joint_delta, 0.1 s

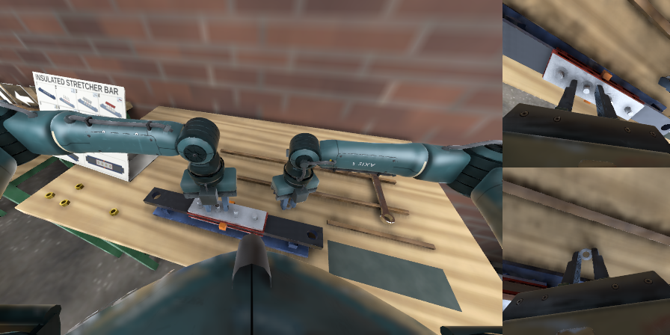R joints 78 37 -91 115 -102 86 -117, 383 -111 12, 0 0 -100, 26 -97 0, 21. L joints 92 34 -96 124 89 -86 93, 339 89 72, 0 1 -100, 5 -100 -1, 34. Torso joints 373. Base. Head 0 46. Camera 109 0 452, 70 0 -72, 0 -100 0

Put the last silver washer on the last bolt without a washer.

R499500498499498500500480 L499499499499499501500501 B500500500
